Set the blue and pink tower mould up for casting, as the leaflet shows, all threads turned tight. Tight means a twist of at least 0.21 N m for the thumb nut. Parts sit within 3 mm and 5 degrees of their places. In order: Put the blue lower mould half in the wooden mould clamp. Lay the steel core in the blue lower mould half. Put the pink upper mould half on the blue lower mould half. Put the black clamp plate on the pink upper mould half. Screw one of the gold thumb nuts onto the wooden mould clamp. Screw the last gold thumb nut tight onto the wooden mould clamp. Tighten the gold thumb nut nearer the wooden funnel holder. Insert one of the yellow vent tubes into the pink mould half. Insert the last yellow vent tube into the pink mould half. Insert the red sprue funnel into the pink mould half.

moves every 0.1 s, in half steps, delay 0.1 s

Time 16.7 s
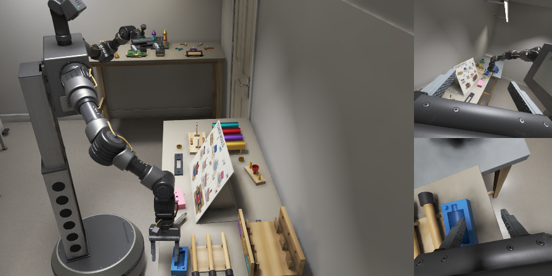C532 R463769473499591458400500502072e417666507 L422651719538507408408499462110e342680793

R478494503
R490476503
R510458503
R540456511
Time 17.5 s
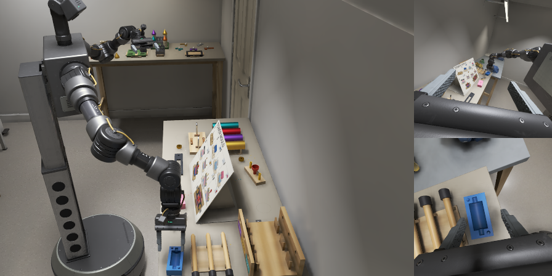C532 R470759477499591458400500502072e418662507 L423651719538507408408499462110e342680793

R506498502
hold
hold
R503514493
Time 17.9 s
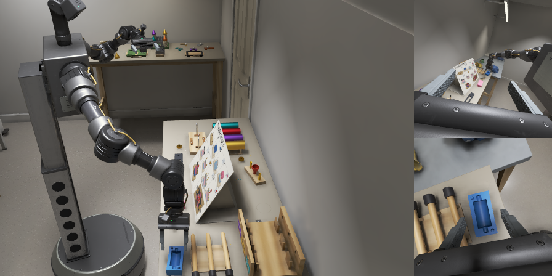C532 R472759477499591458400500502072e420664509 L422651719538507408408499462110e342680793

R506530487
R505540484
R502542481
R501538483
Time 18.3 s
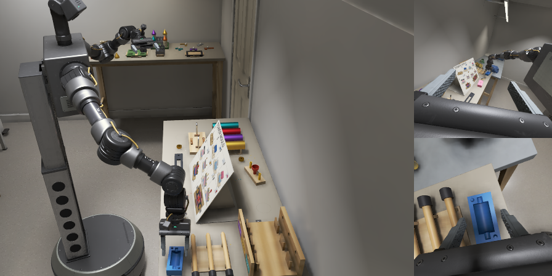C532 R473765475499591458400500502072e422668511 L423651719538507408408499462110e342680793

R498528486
R499514492
R500506497
hold
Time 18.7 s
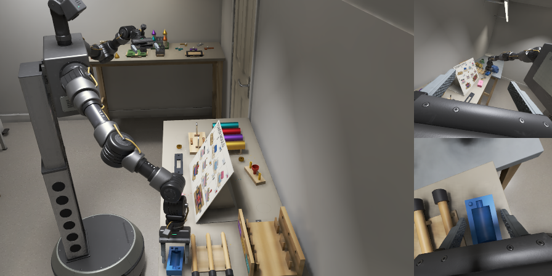C532 R473770472499591458400500502072e423673514 L422651719538507408408499462110e342680793

R500500500500500500460
R498498499500500500460
R500498500500500500460
R500500500499500502460
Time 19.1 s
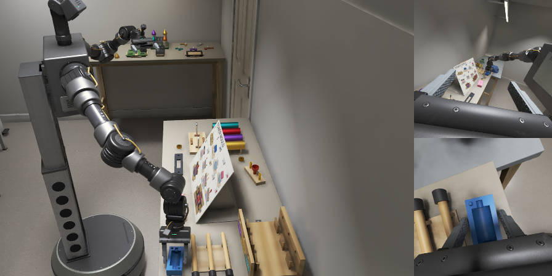C532 R473770472499591458400500502064e423673514 L422651719538507408408499462110e342680793

R499500502500500500490
R499500502500500500490
R498500499500500500490
hold
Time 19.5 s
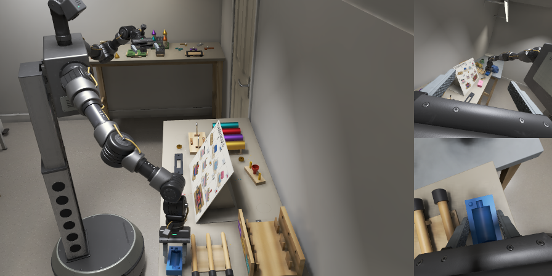C532 R472770472499591458400500502055e423673514 L422651719538507408408499462110e342680793

hold
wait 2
R500478503500498500500
R501456511499494502500
R502444540499482502500
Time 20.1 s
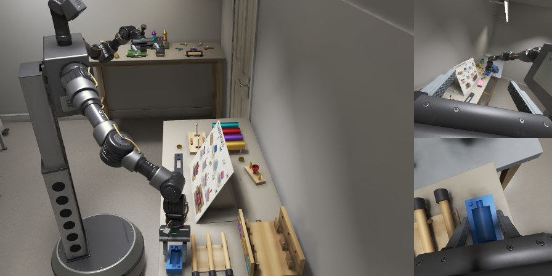C532 R472769472499591458400500502055e423672513 L423651719538507408408499462110e342680793

R503444574500468500500
R503444592499460502500
R504446601499456502500
R506452602499456502500
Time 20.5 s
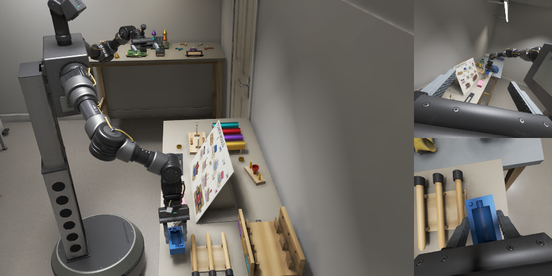C532 R473756488509590458403499477055e418660506 L422651719538507408408499462110e342680793

R504456603497454500500
R505460606498454499500
R506464607500452500500
R507466610500452500500
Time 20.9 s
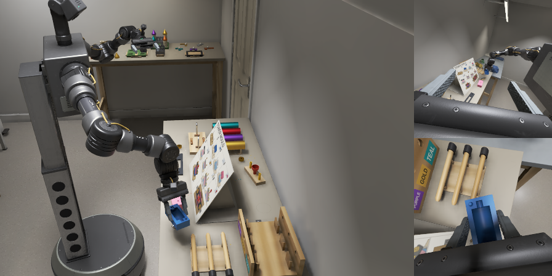C532 R474747510523589462416499446055e416654504 L423651719538507408408499462110e342680793

R505472612498452499500
R506478615498450499500e520516516
R506480615498450499500
R506482615498452499500
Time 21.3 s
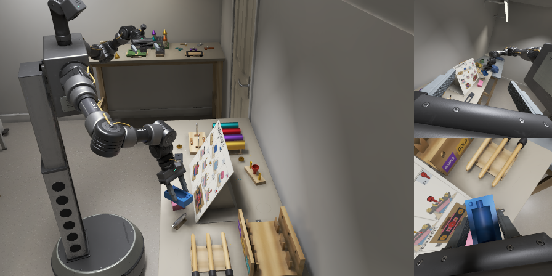C532 R476741534536589471440498420055e419656506 L422651719538507408408499462110e342680793

R504484616497450498500
R504484616497450498500e542520531
R502484617498450499500e548504536
R503484615500452497500e548498539
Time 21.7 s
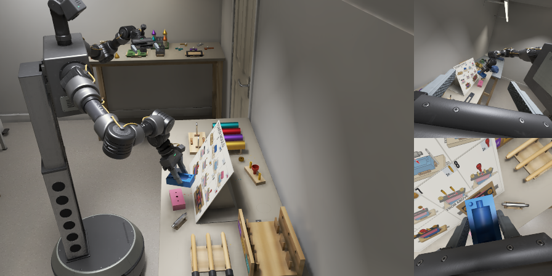C532 R477737558546587485473497404055e426662512 L422651719538507408408499462110e342680793

R500486618500450497500e549498544
R502484617498450499500e554492548
R500484615498452499500e556486552
R499484617498452499500e554488554
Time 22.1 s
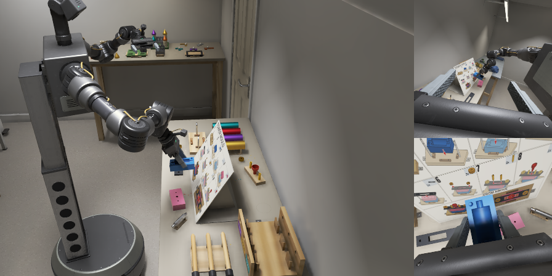C532 R477734583550587501510496401055e437662521 L422651719538507408408499462110e342680793

R499484617498450499500e546500552
R499484617498450499500e540510555
R497486616500450497500e535512556
R498488614500450497500
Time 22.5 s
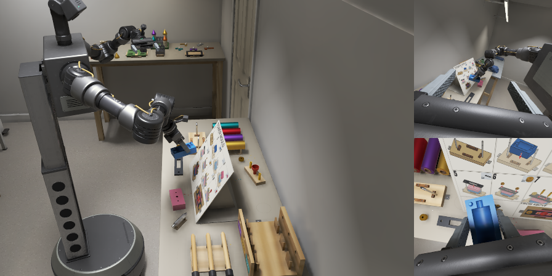C532 R477732605548586516541494409055e447661534 L423651719538507408408499462110e342680793

R497490616500450497500
R497494616500452497500
R496498614500452497500
R494502616501450498500
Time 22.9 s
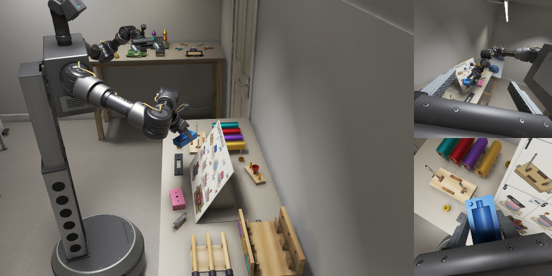C532 R477730633539586533574492433055e454664547 L422651719538507408408499462110e342680793

R496508614501450498500
R494514613501450498500
R495520612502450497500
R496522604502454497500
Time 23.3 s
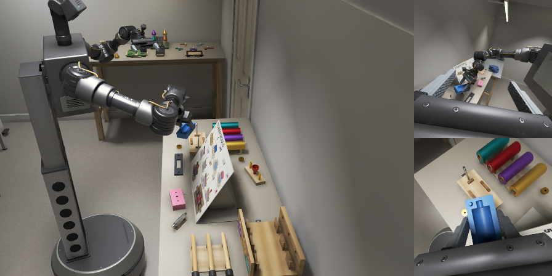C532 R476732658525585546593491464055e459669562 L422651719538507408408499462110e342680793

R495522596502458497500e510508574
R496516576501466498500
R497510552501476498500
R497506523
